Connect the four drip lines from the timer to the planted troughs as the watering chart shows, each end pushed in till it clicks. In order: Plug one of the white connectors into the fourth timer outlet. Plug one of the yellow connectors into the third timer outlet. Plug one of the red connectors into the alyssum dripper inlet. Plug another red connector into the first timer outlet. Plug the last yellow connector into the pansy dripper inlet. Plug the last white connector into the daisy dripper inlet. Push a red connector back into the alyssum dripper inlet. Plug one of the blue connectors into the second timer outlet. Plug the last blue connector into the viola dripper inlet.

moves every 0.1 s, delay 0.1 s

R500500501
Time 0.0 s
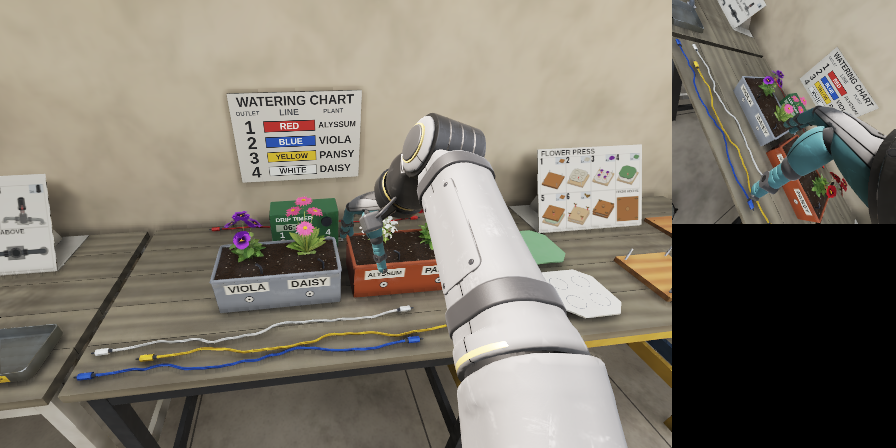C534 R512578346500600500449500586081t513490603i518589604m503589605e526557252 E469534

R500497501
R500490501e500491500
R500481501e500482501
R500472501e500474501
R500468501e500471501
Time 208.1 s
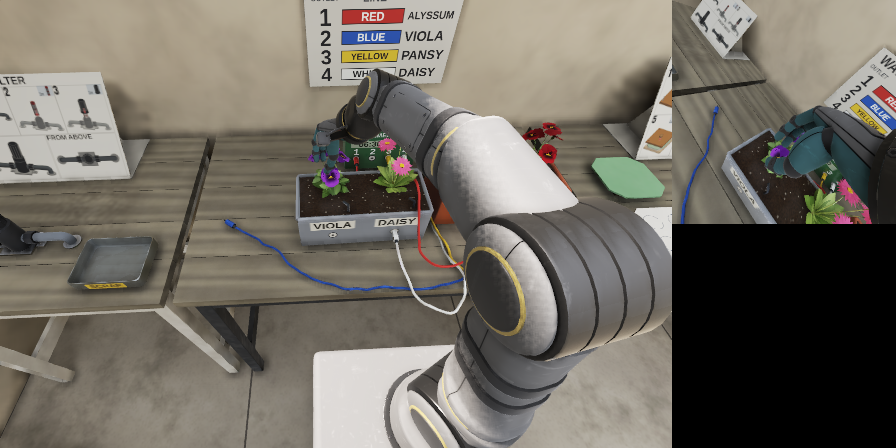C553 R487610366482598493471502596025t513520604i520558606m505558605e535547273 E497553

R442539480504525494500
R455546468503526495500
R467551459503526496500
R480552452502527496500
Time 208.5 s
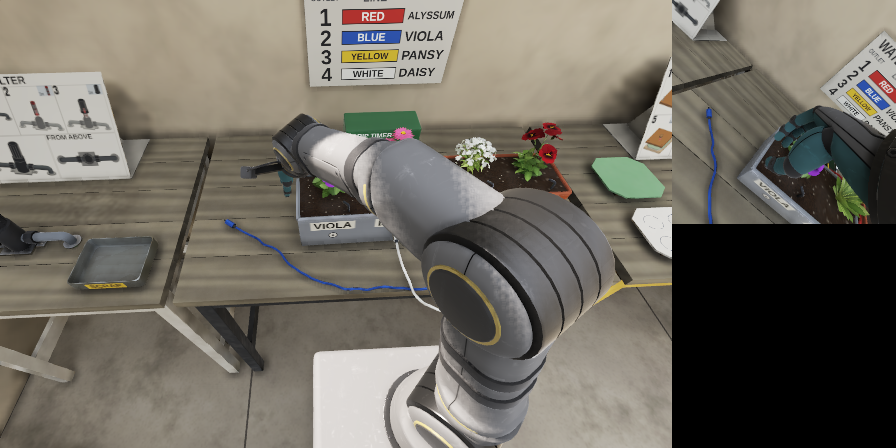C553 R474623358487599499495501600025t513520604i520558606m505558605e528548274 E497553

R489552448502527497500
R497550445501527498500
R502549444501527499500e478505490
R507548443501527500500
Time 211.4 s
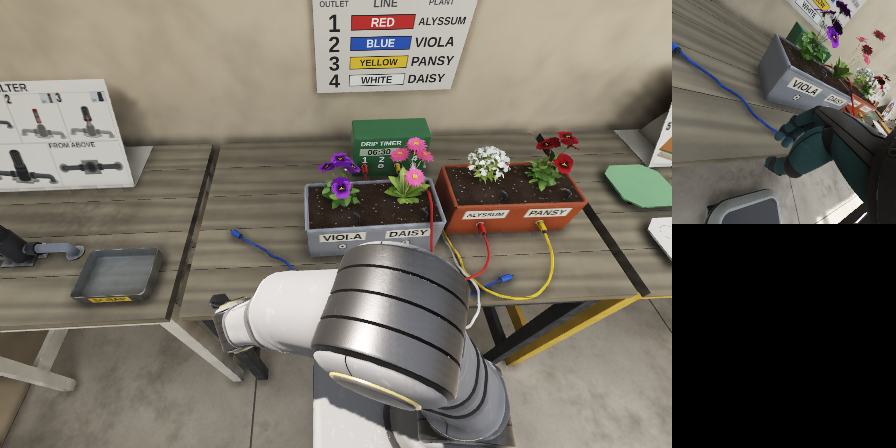C553 R476660315491599508561499580025t513520604i520558606m505558605e509552270 E497553

B555534500
B557535500
B557535501
B554534501
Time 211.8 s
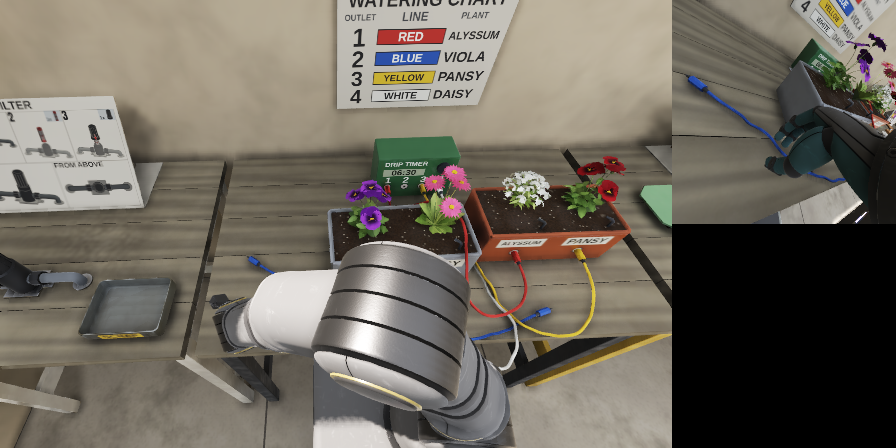C553 R477660315491599508561499580025t513520604i520558606m505558605e509552270 E497553

R501500500 B550531501
B544527500
B536522500
B527516500
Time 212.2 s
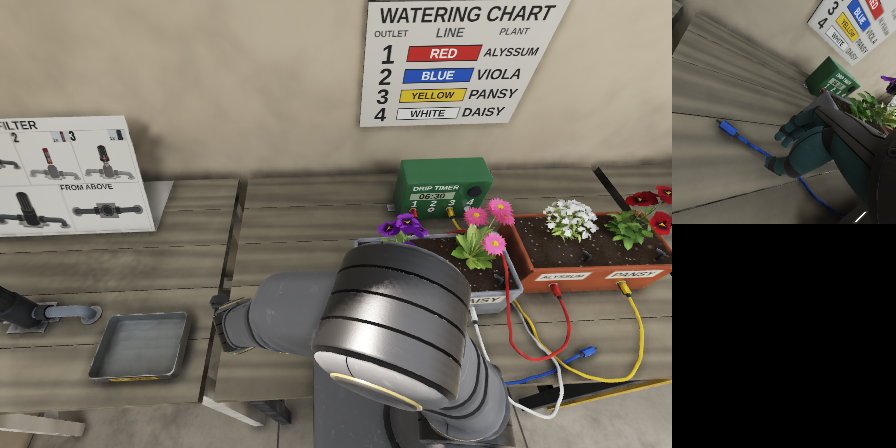C553 R477660315491599508561499580025t513520604i520558606m505558605e511552267 E497553

B517510500
hold
hold
hold
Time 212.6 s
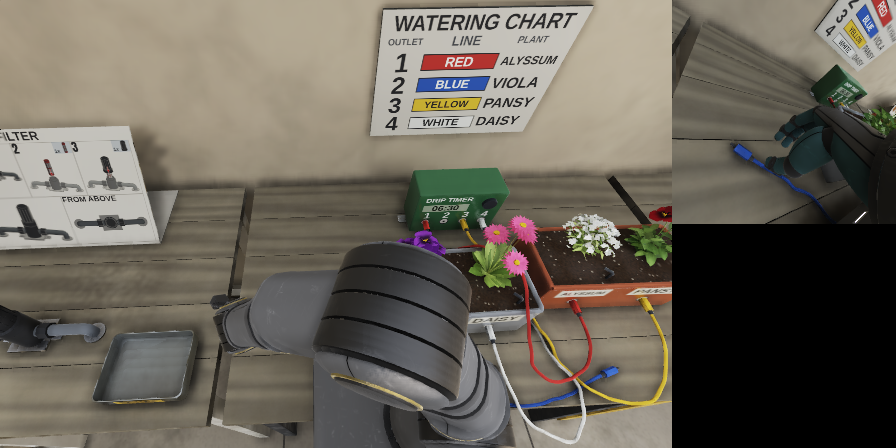C553 R477660315491599508561499580025t513520604i520558606m505558605e511552267 E497553

hold
hold
hold
R500501501
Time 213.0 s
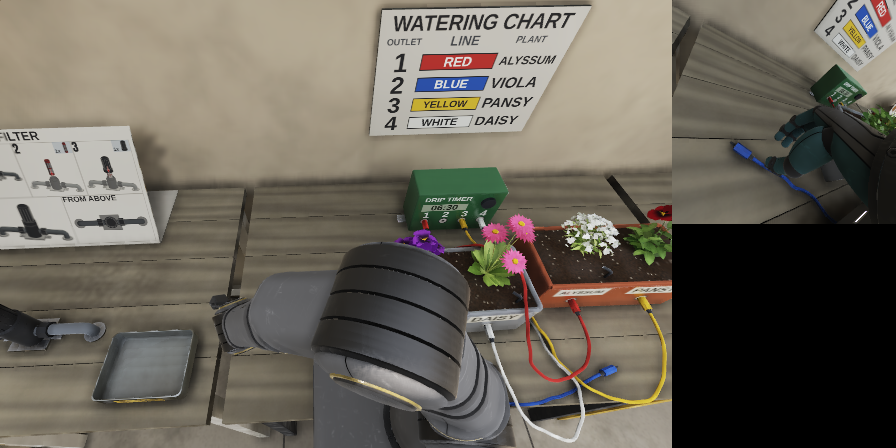C553 R477660315491599508561499580025t513520604i520558606m505558605e511552267 E497553

R496511506500499500500
R491523511500498500500
R487533515
R486538515500498501500
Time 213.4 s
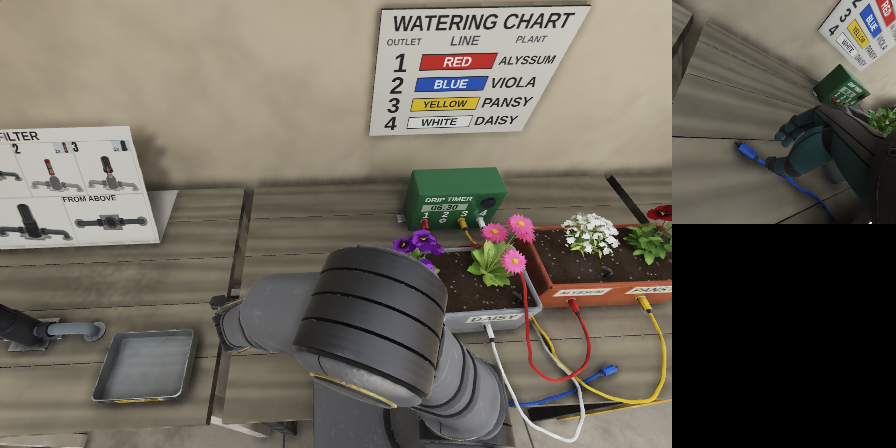C553 R474665317491599508560498580025t513520604i520558606m505558605e505556268 E497553

R490537511500498501500
R494533507
R498522503
hold
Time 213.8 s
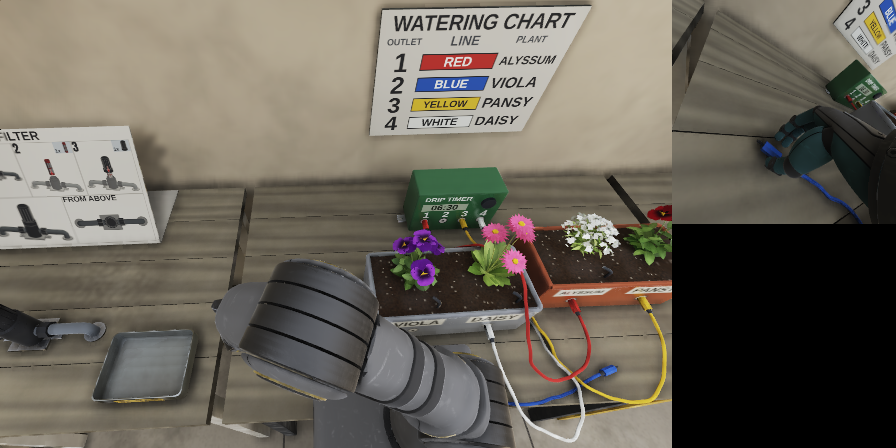C553 R471676320491599508558499581025t513520604i520558606m505558605e496563270 E497553

hold
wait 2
Rt499502500i500496500m500498501
Rt499505500i500494500m500496501
Ri500494499
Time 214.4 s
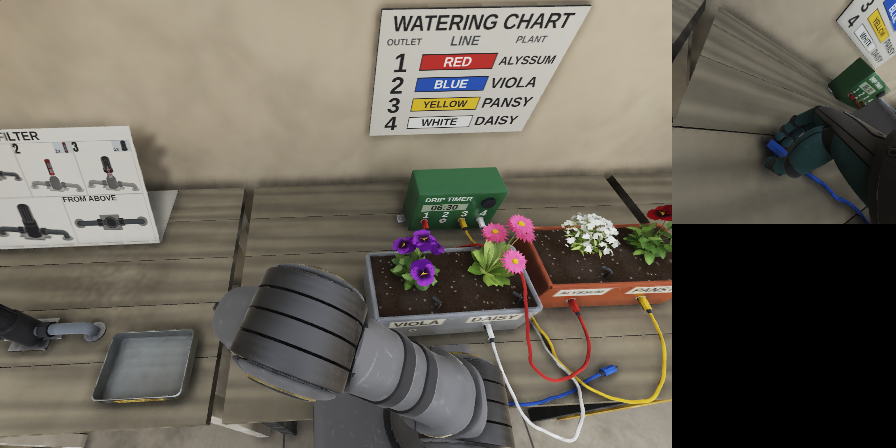C553 R471677320491599509558498581021t513522604i520555606m505557605e495564270 E497553

Rt500504500i500493500m500495500
Rt500504500i500494500m500494500
Rt500504500i500495500
Rt500499500i500500499m500495500
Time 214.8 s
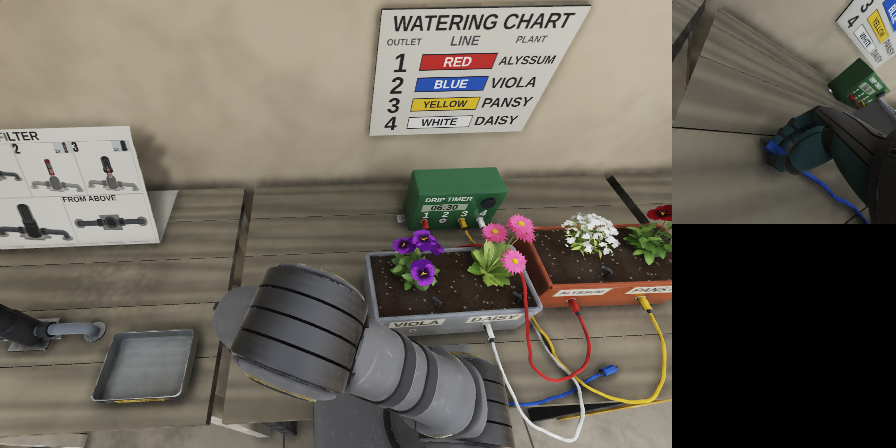C553 R471677320491599509558498581013t512525605i520550606m505553605e495564270 E497553

Rm500495500
Rm500494500
Rt501507498i499496499m500499499
Rt501516496i499493499m500496498
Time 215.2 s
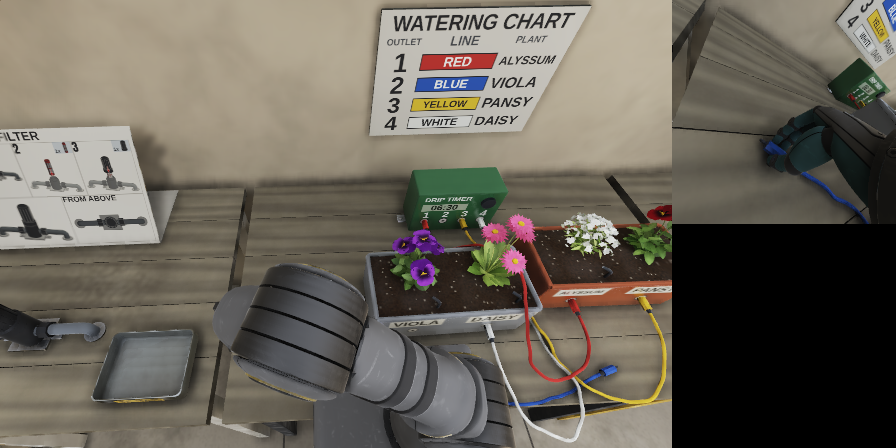C553 R471677320491599509558498581013t512524605i520550605m505549606e495564270 E497553

Rt502522493i498490497m499493496
Rt502521493i498489496m499491496
Ri498488495
hold
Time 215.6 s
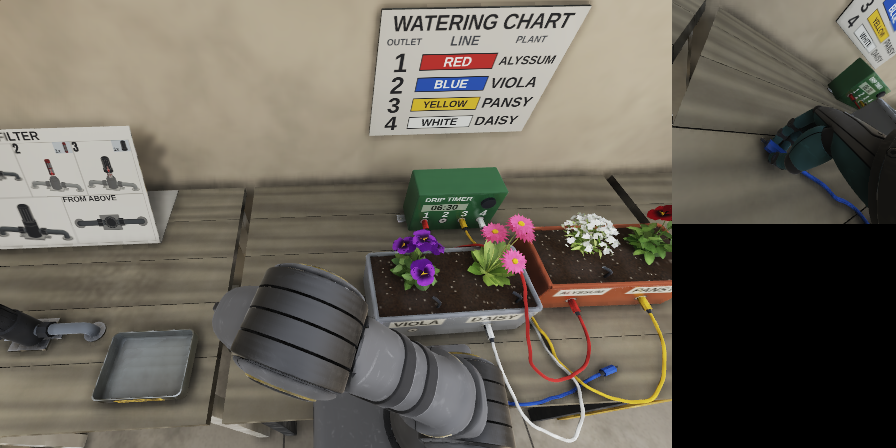C553 R471677320491599508558499581009t512527604i520549606m505550605e495564270 E497553

R500499501
R498488503500499500500i497489496
R494476507500498500500
R488465512500497501500
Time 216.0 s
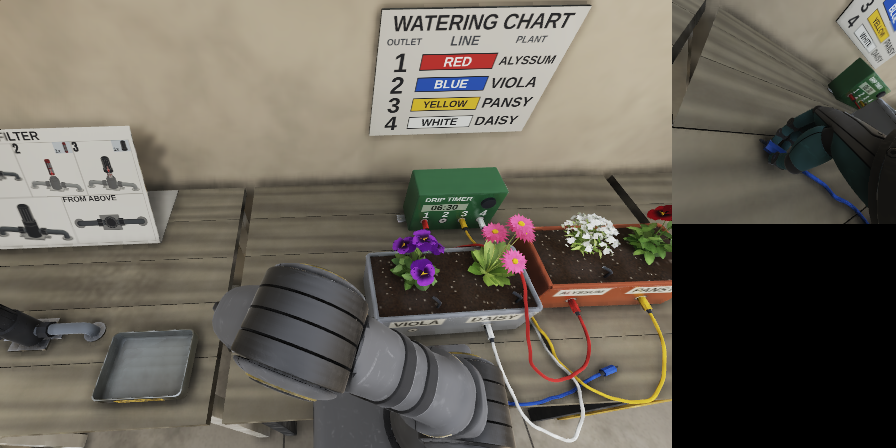C553 R471676320491599508558499582009t512527604i521548605m505549605e497562270 E497553

R483461517500496501500
R478462521500495501500
R476463523500495501500
R474465525501494502500
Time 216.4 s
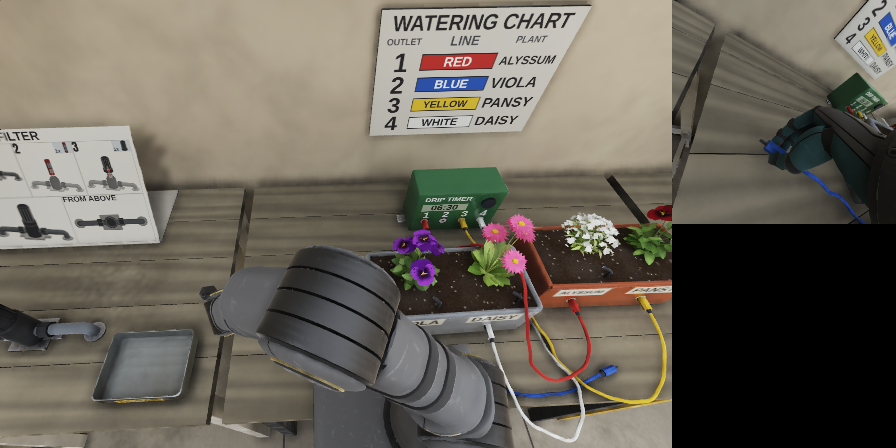C553 R465664325489599508554499584009t512527604i520548605m505549605e502558272 E497553

R473466525501494502500
R472467526502493503500
R472468526502493503500
R471468527502493504500
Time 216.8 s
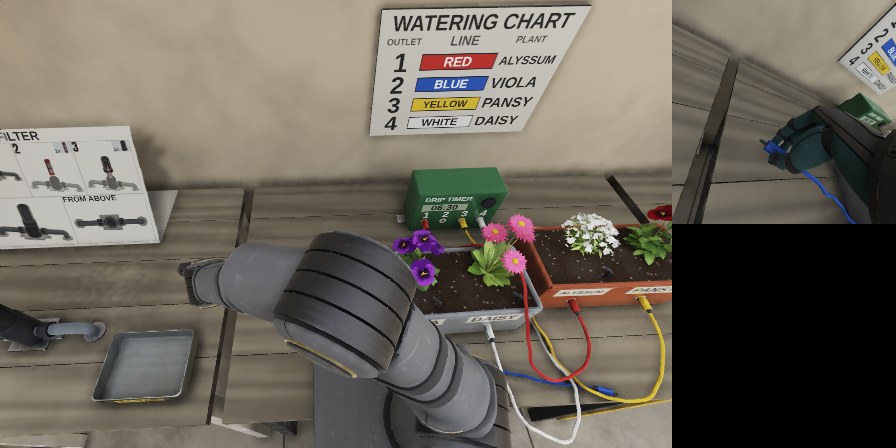C553 R456653333487599508548499588009t512527604i520548605m505549605e504557274 E497553

R471469526502493504500
R471469526502493505500
R473470526502492506500
R476473523502493506500
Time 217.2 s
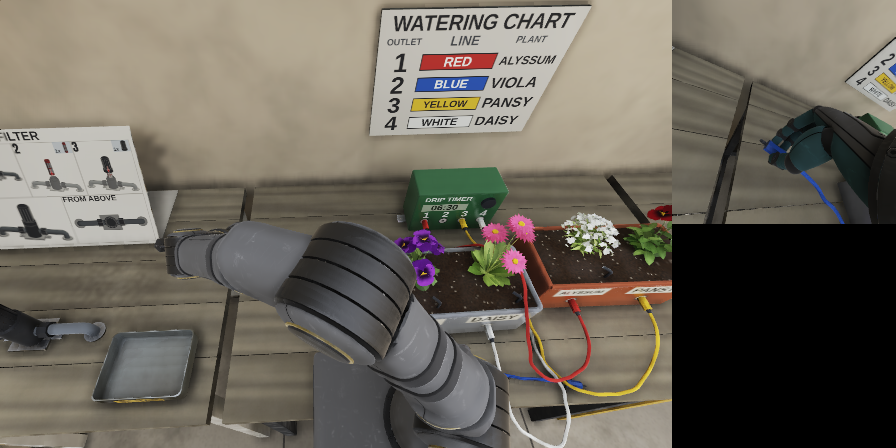C553 R447644341482598509542500591009t512527604i520548605m505549605e504558276 E497553

R480477520502494506500
R487485513
hold
R498496503501499501500
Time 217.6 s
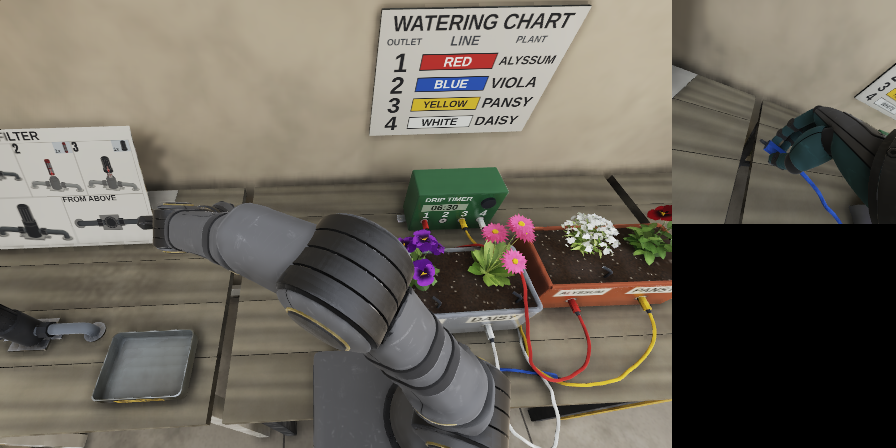C553 R440637347476597509536500593009t512527604i520548605m505549605e504559278 E497553

R500498501
hold
hold
hold
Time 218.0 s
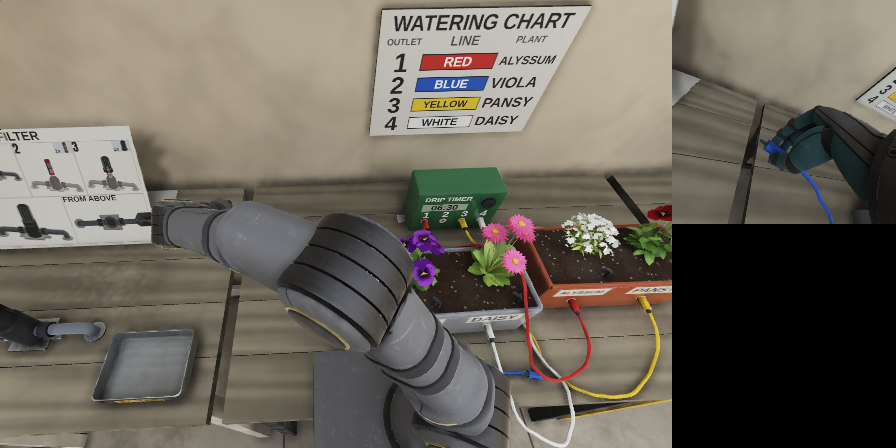C553 R440637347476596510535499593009t512527604i520548605m505549605e504558278 E497553

hold
hold
Rt504520492i497488495
hold
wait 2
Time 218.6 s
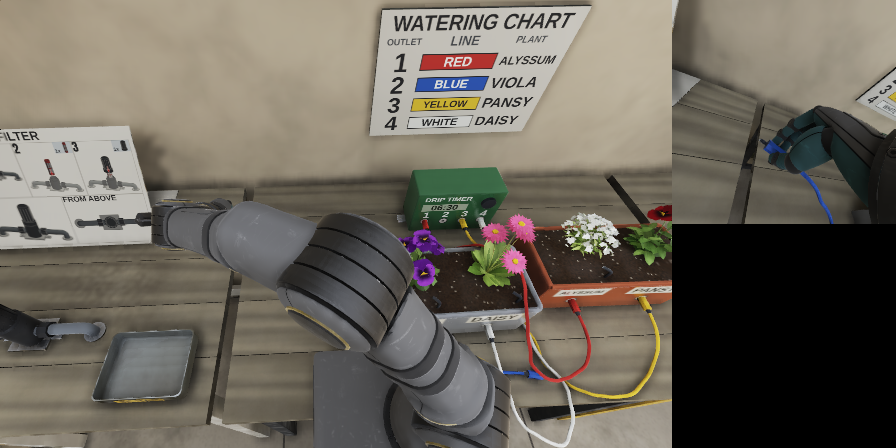C553 R440637347476596510535499593009t512527604i519548605m505549605e504558278 E497553

hold
hold
hold
hold
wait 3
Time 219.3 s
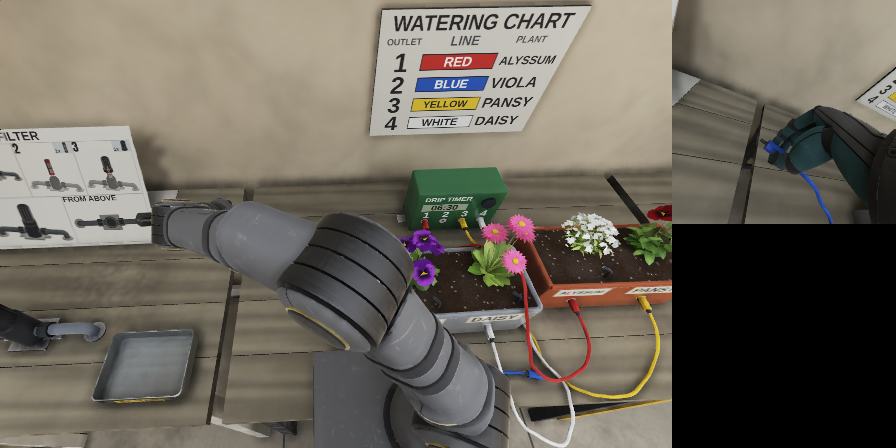C553 R440637347476596510535499593009t512527604i519548605m505549605e504558278 E497553

hold
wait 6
Rt502520493
hold
hold
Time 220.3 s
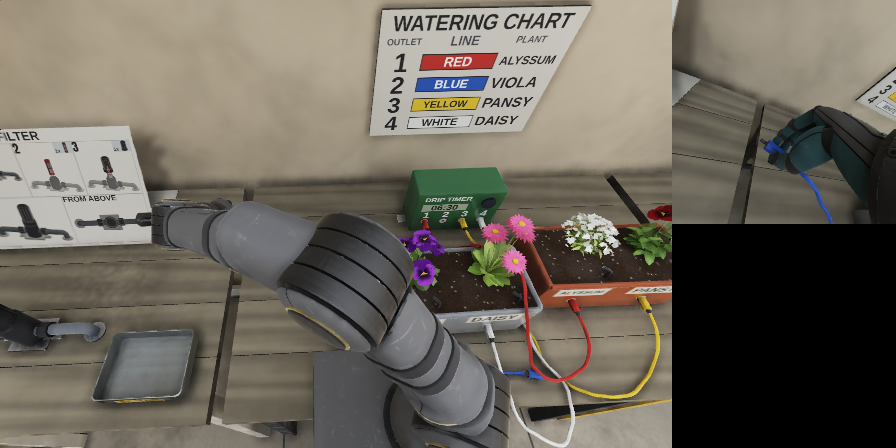C553 R440637347476596510535499593009t512527604i519548605m505549605e504558278 E497553

hold
hold
hold
hold
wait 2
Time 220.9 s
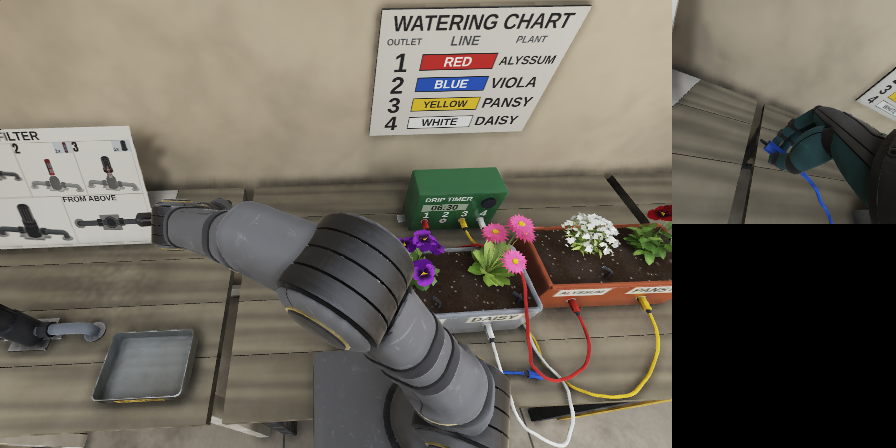C553 R440637347476596510535499593009t512527604i519548605m505549605e504558278 E497553

hold
hold
hold
hold
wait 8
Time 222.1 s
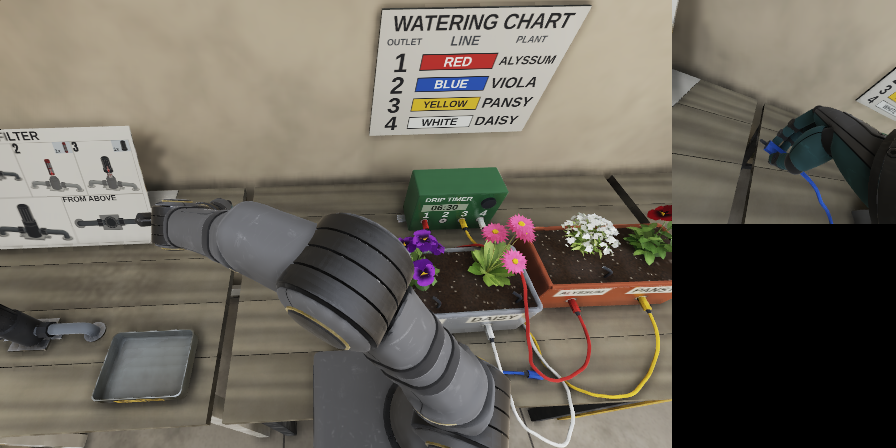C553 R440637347476596510535499593009t512527604i519548605m505549605e504558278 E497553

hold
hold
hold
hold
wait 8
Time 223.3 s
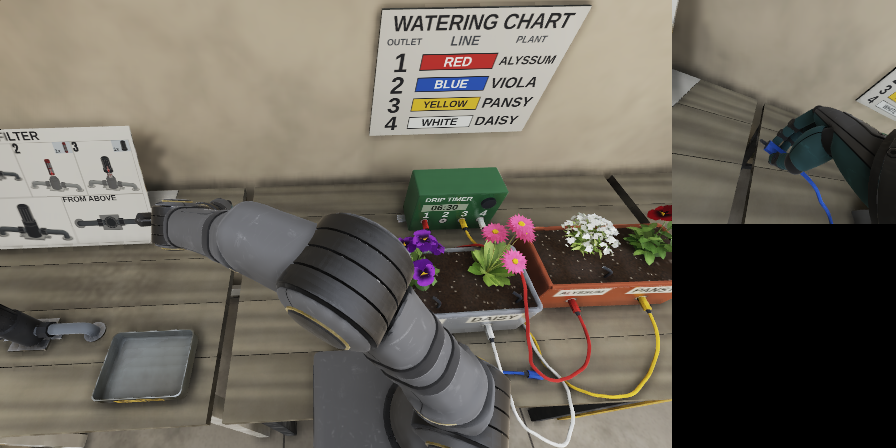C553 R440637347476596510535499593009t512527604i519548605m505549605e504558278 E497553

hold
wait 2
Rt503520493i498487494m500492496
hold
hold
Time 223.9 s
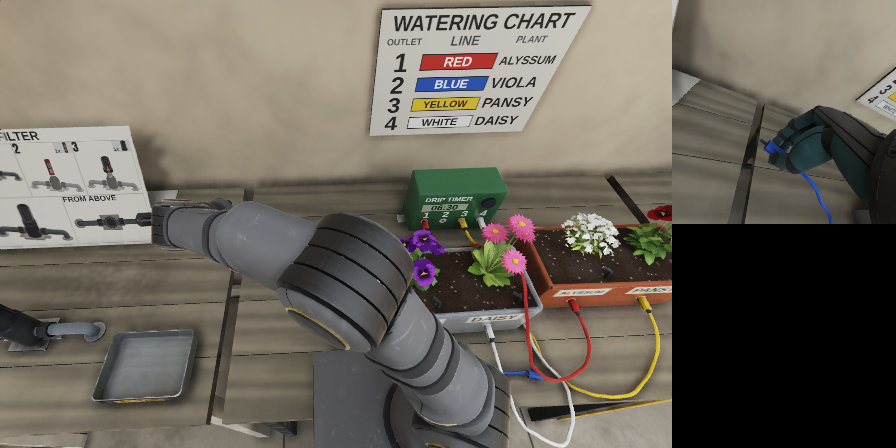C553 R440637347476596510535499593009t511526605i519547605m505549605e504558278 E497553

hold
hold
hold
hold
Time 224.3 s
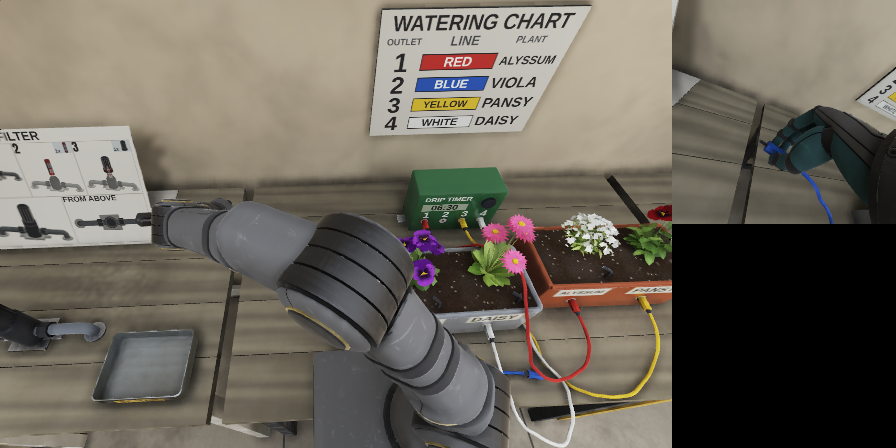C553 R440637347476596510535499593009t511526605i519547605m505549605e504558278 E497553

hold
hold
hold
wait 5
Rt505521493
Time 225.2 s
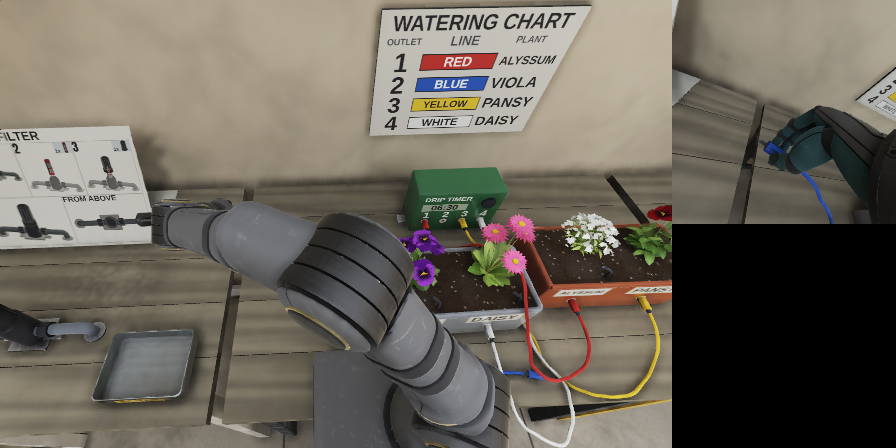C553 R440637347476596510535499593009t511526605i519547605m505549605e504558278 E497553

hold
hold
hold
hold
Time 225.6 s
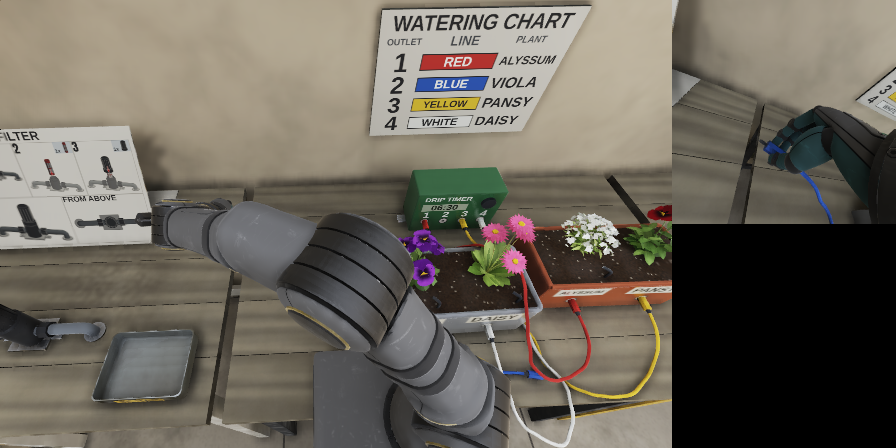C553 R440637347476596510535499593009t512526605i520547605m505549605e504558278 E497553

hold
hold
hold
hold
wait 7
